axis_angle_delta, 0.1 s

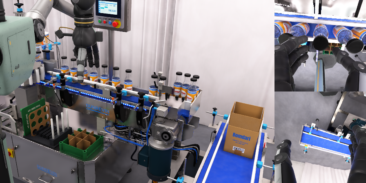R 446 -190 840, 0 0 -100, 0 100 0, 126, tips 0 -75 145, 23 74 147, 0 74 147, -23 74 147. L 166 836 571, 0 4 -100, 92 -39 -2, 52, tips 0 36 144, 23 -34 147, 0 -34 146, -23 -34 147. Base. Camera 660 -1035 1146, -4 91 -40, 100 6 4

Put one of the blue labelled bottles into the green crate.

right position: 0.0 0.0 0.0; rotation: 0.62 -0.78 0.02 0.1
left position: 0.2 -0.1 -1.6; gripper: 5.3; thumb: 0.0 0.0 0.0; ring: 0.0 0.0 0.0
base: 0.0 0.0 0.0
